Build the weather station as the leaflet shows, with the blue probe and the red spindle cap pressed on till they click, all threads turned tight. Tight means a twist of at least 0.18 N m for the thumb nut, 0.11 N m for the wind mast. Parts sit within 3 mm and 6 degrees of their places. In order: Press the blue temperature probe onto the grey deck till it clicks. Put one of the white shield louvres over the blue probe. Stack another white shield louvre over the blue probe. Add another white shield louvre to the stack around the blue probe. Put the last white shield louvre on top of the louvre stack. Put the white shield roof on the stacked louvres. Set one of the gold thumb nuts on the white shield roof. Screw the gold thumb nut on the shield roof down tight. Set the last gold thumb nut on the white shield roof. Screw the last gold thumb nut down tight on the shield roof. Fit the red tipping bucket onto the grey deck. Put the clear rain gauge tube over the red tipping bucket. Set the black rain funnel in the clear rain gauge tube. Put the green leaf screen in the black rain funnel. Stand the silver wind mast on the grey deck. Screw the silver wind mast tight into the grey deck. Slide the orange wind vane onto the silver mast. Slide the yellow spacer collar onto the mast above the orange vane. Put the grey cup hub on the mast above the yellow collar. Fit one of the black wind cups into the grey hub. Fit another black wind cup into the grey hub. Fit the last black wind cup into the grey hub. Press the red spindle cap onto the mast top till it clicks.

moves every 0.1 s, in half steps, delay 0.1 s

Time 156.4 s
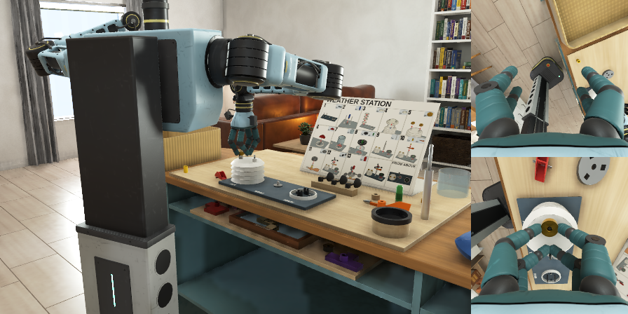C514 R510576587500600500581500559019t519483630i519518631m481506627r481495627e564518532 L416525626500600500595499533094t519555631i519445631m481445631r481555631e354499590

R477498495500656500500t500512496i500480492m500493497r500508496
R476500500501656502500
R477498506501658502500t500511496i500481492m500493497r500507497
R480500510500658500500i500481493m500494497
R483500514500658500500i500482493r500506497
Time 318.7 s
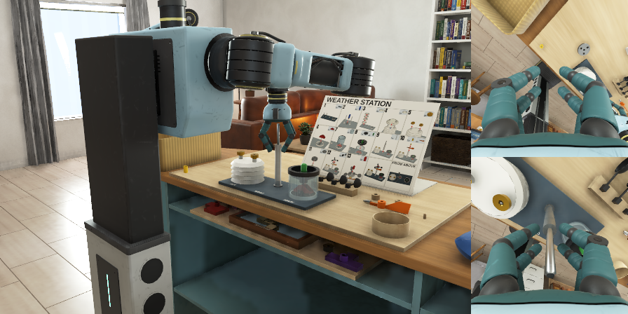C514 R536567563500600500599500489027t518478631i519522631m481521631r481479631e571512495 L466524622501600500600499500027t519522631i519479631m481478631r481522631e397499608

R523500505500342500500
R521500509500340500500
R519500513500340500500
R516498518500340500500
R510498520500340500500
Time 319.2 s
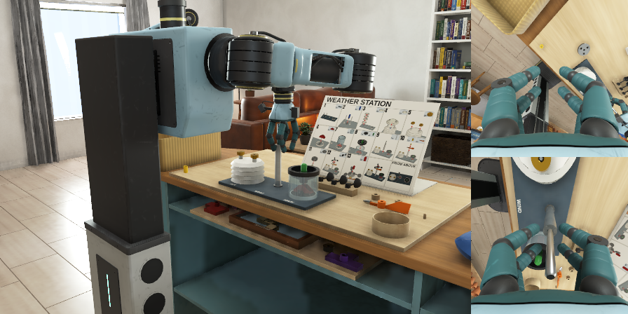C514 R540568564500600500565500576027t518478631i519522631m481521631r481479631e572510495 L466524622501600500600499500027t519522631i519479631m481478631r481522631e397499608

R505498521500348500500
R500500514500388500500
hold
hold
R500498497
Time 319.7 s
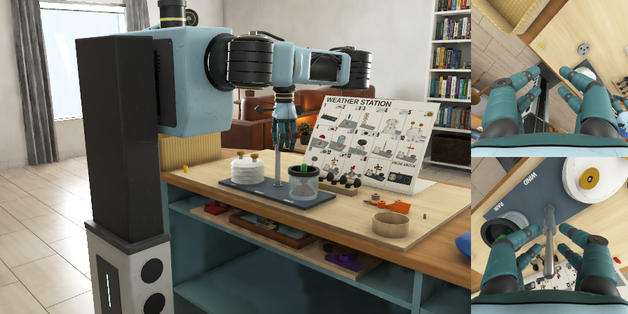C514 R541568568500600500481500598027t518478631i519522631m481521631r481479631e571509497 L466524622501600500600499500027t519522631i519479631m481478631r481522631e397499608

hold
hold
Rt500505500i500495500m500495500r500504500
hold
Rt500505500i500495500m500495500r500504500
Rt500505500i500495500m500495500r500504500
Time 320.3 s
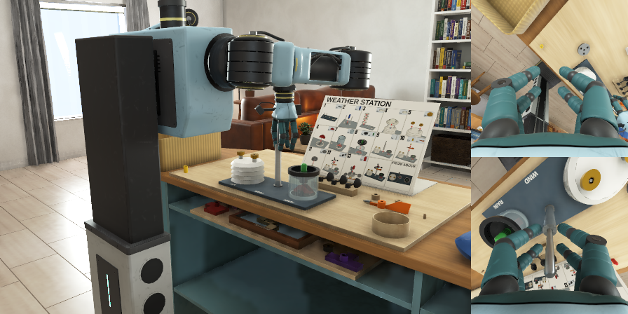C514 R541567568500600500479500598021t518482631i519519631m481518631r481482631e571509497 L466524622501600500600499500027t519522631i519479631m481478631r481522631e397499608

Rt500505500i500498500m500495500r500504500
Rt500499500i500500499m500495500r500504500
R499500496500502500500i500500499m500495500r500504500
Rm500495500r500504500
Rm500495500r500504500
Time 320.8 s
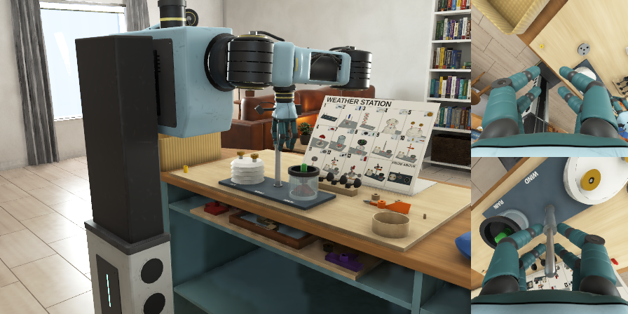C514 R541567568500600500479500598019t518483631i519518631m481511631r481487631e571509497 L466524622501600500600499500027t519522631i519479631m481478631r481522631e397499608

R500498497500502500500m500495500r500504500
R500498497500504500500t500501500m500496500r500504500
R499498496500508500500r500504500
R500500493500524500500r500504500
R500500490500544500500t500512496i500483494m500483491r500516492
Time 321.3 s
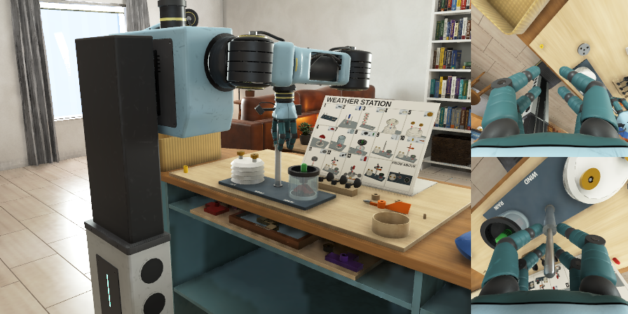C514 R541567568500600500482500598019t518483631i519518631m481506632r481492631e571509497 L466524622501600500600499500027t519522631i519479631m481478631r481522631e397499608

R500500486500574500500t500523489i500467482m500468477r500531479
R498498480502600499500t500530482i500458470m500459463r500539465
R495498479502618499500
R492498479500622500500i500458470m500460464r500539466
R492498481500612500500
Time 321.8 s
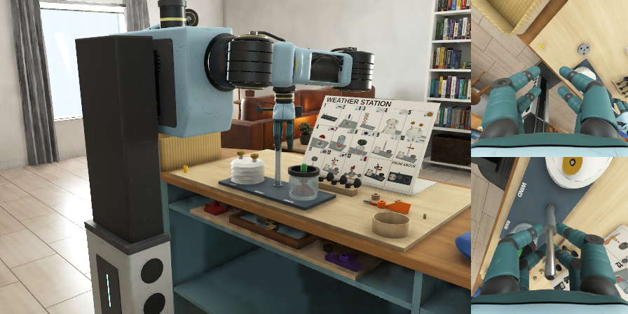C514 R541568566500600500530500595013t518486630i519515630m481504631r481495630e572510496 L466524622501600500600499500027t519522631i519479631m481478631r481522631e397499608

R491498484500596500500
R491498487500584500500
R489498488500578500500
R490498490501576502500
R489498491501574502500
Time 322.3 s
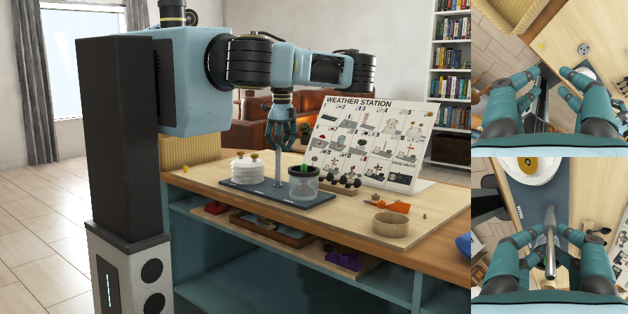C514 R539568563501600500583500556013t518486630i519515630m481504631r481495630e572511494 L466524622501600500600499500027t519522631i519479631m481478631r481522631e397499608

R489496491500574500500
R488496494500574500500
R488496494500574500500
R488498497500574500500
R488498497500574500500
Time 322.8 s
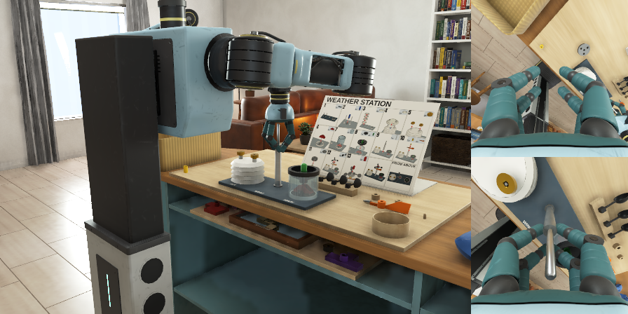C514 R537568563500600500600500509013t518486630i519515630m481504631r481495630e572512494 L466524622500600500600500500027t519522631i519479631m481478631r481522631e397499609

R488496497500574500500
R489496498500574500500
R487498499502574499500
R488498501502574499500e493516507
R488498501503576500500e493516507
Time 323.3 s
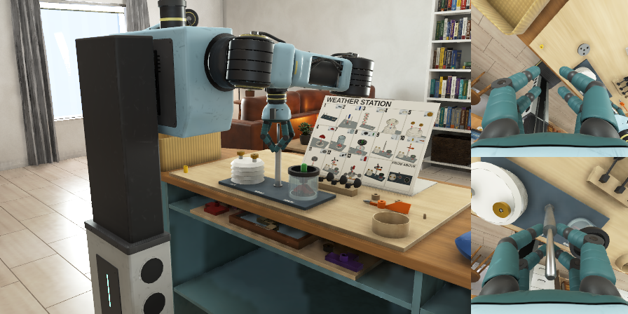C514 R534568563500600499592500460013t518486630i519515630m481504631r481495630e571513496 L466524622500600500600500500027t519522631i519479631m481478631r481522631e397499609

R490496503501576502500
R491496504500574500500
R491496504500574500500
R501498494500482500500
hold
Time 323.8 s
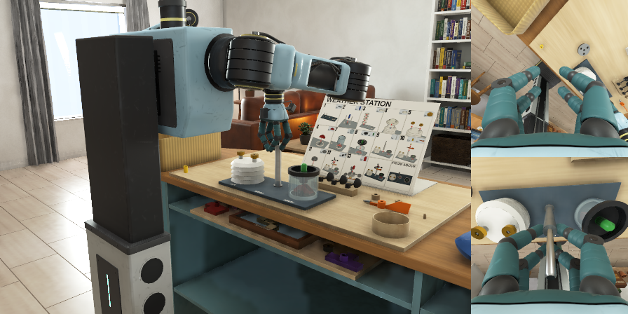C514 R533568565500600499561500421013t517486630i519515630m481504631r481495630e570515497 L466524622500600500600500500027t519522631i519479631m481478631r481522631e397499608

hold
hold
hold
R499498496502504499500i499458469
R498498497502512499500
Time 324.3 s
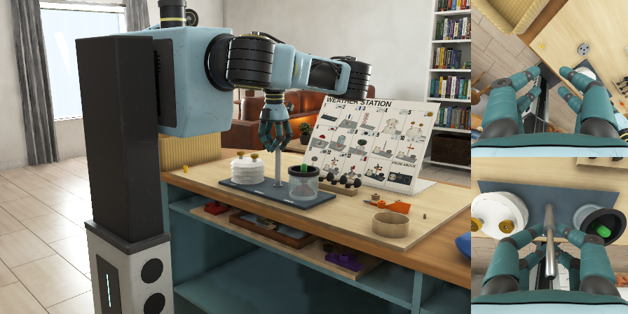C514 R533568564500600499574500433013t518486630i519515630m481504631r481495630e570515497 L466524622501600500600499500027t519522631i519479631m481478631r481522631e397499608

R498498497502518499500
R496498498500522500500
R497498500501524502500
R497498500501526502500
R497498500500526500500
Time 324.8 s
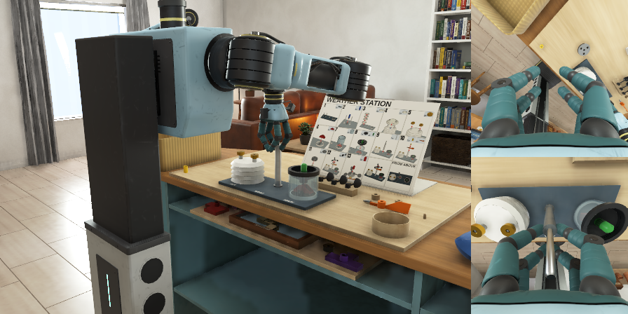C514 R533568564500600500566500425013t518486630i519515630m481504631r481495630e570515497 L466524622500600500600500500027t519522631i519479631m481478631r481522631e397499608

R497498500500526500500
hold
R498498497500512500500
hold
hold
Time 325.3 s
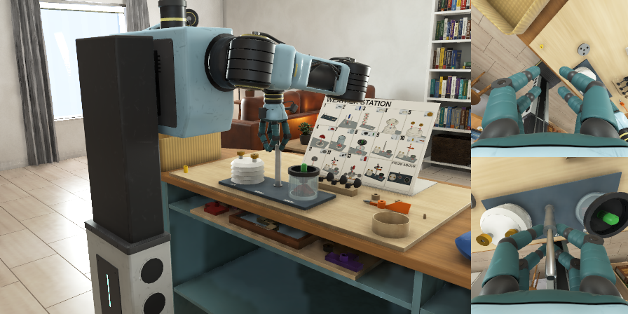C514 R532568565500600500555500417012t517486630i519515630m481504631r481495630e569515498 L466524622500600500600500500027t519522631i519479631m481478631r481522631e397499608

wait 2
Rt501515493i499476487m500476485r500522486
Rt501500500i500499500m500499500r500499500
Rt500498500i500502500m500502500r500498500
Rt500496500i500504500m500504500r500497500
Rt500490500i500510500m500516500r500486500
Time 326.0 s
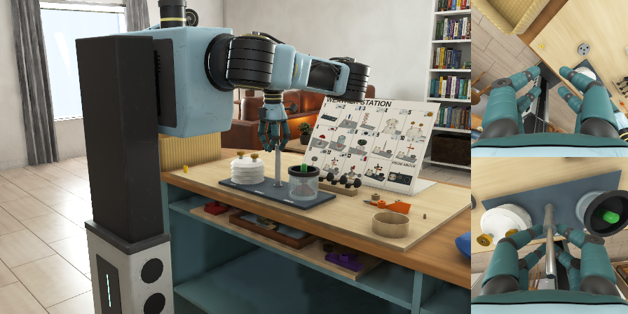C514 R532568565500600500554500416017t518484630i519517631m481505631r481492631e569515498 L466524622501600500600499500027t519522631i519479631m481478631r481522631e397499608

Rt501487500i500512500m500518500r500484500
Rt501494500i500506500
Ri500501500r500493500
Ri500498500
Rt500501501
